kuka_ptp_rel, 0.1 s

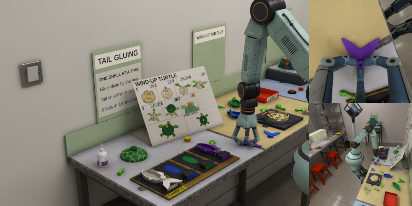R joints 22 33 133 23 7 -145, 301 -130 5, 1 0 -100, -19 98 0, 17, tips 0 -17 133, 14 9 133, -14 8 133. Torso joints 285. Base. Camera -163 1538 823, 45 -82 -34, -88 -47 -3

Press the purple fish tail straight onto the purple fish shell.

GRIP(0.5)
SET_thumb({thumb_x 0.0, thumb_y 2.8, thumb_z -1.6})
SET_index({index_x -3.6, index_y -2.1, index_z -2.5})
SET_middle({middle_x 3.8, middle_y -2.2, middle_z -2.4})
